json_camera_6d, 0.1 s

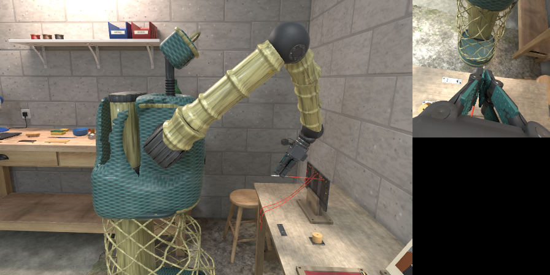R 334 153 1171, -51 81 28, 18 -21 96, 3. Base. Camera 1326, 0 -98 -22
{"arm": {"position": [0.334, 0.153, 1.171], "rotation": [-0.839, -0.542, 0.039, 0.181, -0.212, 0.960], "gripper": 0.003}, "base": [0.000, 0.000, 0.000]}

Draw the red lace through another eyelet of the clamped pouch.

{"arm": {"position": [0.290, 0.150, 1.182], "rotation": [-0.833, -0.551, 0.048, 0.195, -0.213, 0.957], "gripper": 0.000}, "base": [0.000, 0.000, 0.000]}
